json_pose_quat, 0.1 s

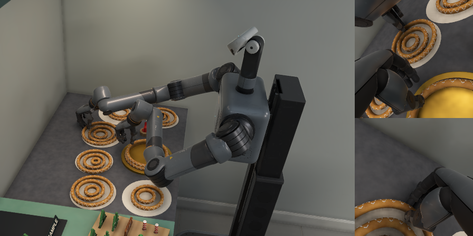R 731 -270 16, -8 2 -100, 94 -34 -8, 7, tips 17 30 123, 24 54 124, 6 54 124, -13 41 59. L 496 -134 70, -16 7 -98, -91 38 18, 26, tips 17 -26 124, 25 -68 124, 6 -68 124, -13 -40 66. Base. Camera 267 1317 1233, 1 -82 -57, -99 -9 11
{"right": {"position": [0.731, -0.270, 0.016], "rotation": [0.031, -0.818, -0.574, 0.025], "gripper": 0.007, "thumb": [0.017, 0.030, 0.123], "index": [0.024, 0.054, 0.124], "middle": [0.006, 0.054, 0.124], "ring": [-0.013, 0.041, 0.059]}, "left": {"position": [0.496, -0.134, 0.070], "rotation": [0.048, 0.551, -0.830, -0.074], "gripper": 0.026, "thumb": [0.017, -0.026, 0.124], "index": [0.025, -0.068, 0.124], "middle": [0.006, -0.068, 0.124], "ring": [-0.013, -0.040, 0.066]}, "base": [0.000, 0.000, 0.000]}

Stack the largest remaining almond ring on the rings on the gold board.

{"right": {"position": [0.731, -0.271, 0.014], "rotation": [0.032, -0.818, -0.573, 0.026], "gripper": 0.000, "thumb": [0.020, 0.056, 0.113], "index": [0.023, 0.042, 0.118], "middle": [0.006, 0.041, 0.117], "ring": [-0.013, 0.042, 0.057]}, "left": {"position": [0.503, -0.110, 0.078], "rotation": [0.043, 0.492, -0.866, -0.077], "gripper": 0.025, "index": [0.025, -0.067, 0.124]}}
